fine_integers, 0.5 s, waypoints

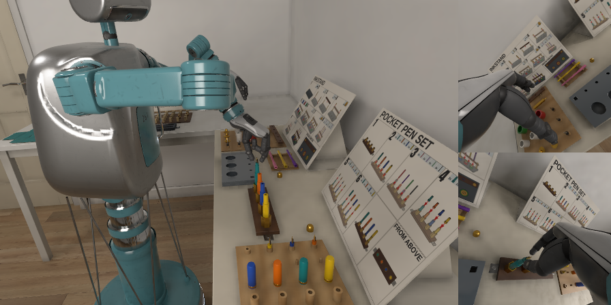R 471 -115 123, 0 0 -100, 87 -49 0, 8, tips 16 31 124, 16 62 125, 6 45 63. L 409 238 225, 0 0 -100, -100 0 0, 96, tips 15 12 123, 21 -106 124, 4 -106 125. Base. Camera 388 -909 492, 0 92 -40, 100 -3 -7
47057,-11460,12317,-27072,-15852,-17,752,1567,3107,12426,1602,6200,12548,647,4517,6333,40877,23811,22502,-22198,22214,2,9600,1517,1197,12310,2120,-10566,12424,409,-10620,12530,0,0,0

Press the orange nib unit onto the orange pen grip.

49096,-16505,14960,-27075,-15839,-21,970,1466,2892,12420,1564,6449,12551,653,4380,7363,40874,23809,22497,-22197,22214,4,9600,1516,1196,12310,2121,-10564,12425,409,-10617,12530,-3,-10,-1
